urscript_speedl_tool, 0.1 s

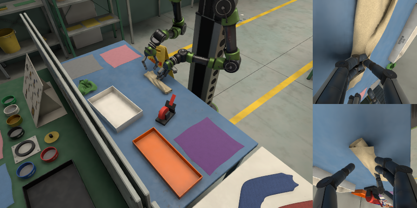R -72 867 1219, -3 91 -42, 97 12 19, 46, tips 0 -32 146, 12 31 147, -12 31 147. L -12 900 1137, -63 73 -28, -51 -66 -55, 0, tips 0 4 146, 12 -4 148, -12 -4 147. Base. Camera 944, -2 72 69, 100 3 0

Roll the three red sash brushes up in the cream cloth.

speedl(in_tool([-0.035, 0.008, 0.023, 0.07, 0.17, -0.61]), a=5) # right
rq_move(151) # right
set_thumb([0.000, -0.013, 0.000]) # right
set_index([0.000, 0.000, 0.000]) # right
set_middle([0.000, 0.000, 0.000]) # right
speedl(in_tool([0.000, 0.000, 0.000, 0.00, 0.00, 0.00]), a=5) # left
rq_move(254) # left
set_thumb([0.000, 0.039, 0.030]) # left
set_index([0.000, -0.029, 0.019]) # left
set_middle([0.000, -0.030, 0.020]) # left
set_base([0.000, 0.000, 0.00])
